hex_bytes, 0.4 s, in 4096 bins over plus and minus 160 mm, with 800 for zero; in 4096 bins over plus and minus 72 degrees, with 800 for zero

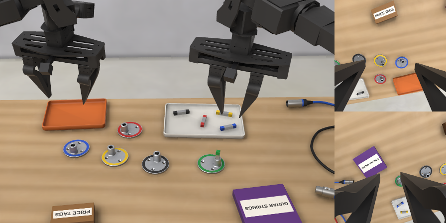R 105 435 597, -4 100 -4, -95 -3 31, 27. L -179 455 667, 1 100 6, -96 -1 27, 66. Camera 685, 0 60 80, 100 0 0

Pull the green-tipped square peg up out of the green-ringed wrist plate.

56175EADD7108F8A52B0D6E646A8CE8DB6CFA81000
